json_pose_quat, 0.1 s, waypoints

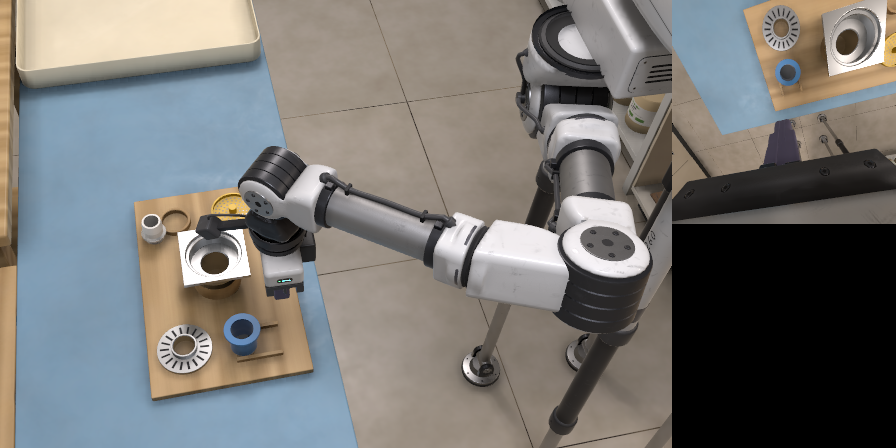R 646 132 191, 0 0 -100, 0 -100 0, 0. Base. Camera 705 743 1156, -12 -59 -80, -98 18 2
{"arm": {"position": [0.646, 0.132, 0.191], "rotation": [0.001, 1.000, -0.001, -0.002], "gripper": 0.000}, "base": [0.000, 0.000, 0.000]}

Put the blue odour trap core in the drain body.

{"arm": {"position": [0.705, 0.106, 0.108], "rotation": [0.000, 1.000, 0.000, 0.000]}}
